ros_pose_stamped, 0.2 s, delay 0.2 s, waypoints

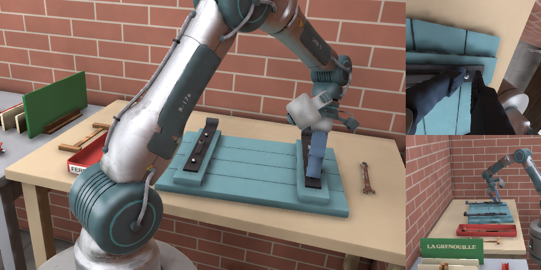R 403 -332 67, -38 1 -92, -92 7 38, 16. Base. Camera -460 -280 518, 88 23 -41, 27 -96 4
pose: {position: {x: 0.4027, y: -0.3324, z: 0.0667}, orientation: {x: 0.669, y: -0.717, z: -0.138, w: 0.138}}
gripper: {position: 0.0165}
base: {forward: 0.0000, left: 0.0000, turn_left: 0.000}

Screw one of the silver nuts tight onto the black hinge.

pose: {position: {x: 0.4047, y: -0.3319, z: 0.0567}, orientation: {x: 0.686, y: -0.699, z: -0.143, w: 0.139}}
gripper: {position: 0.0105}
base: {forward: 0.0000, left: -0.0010, turn_left: 0.000}
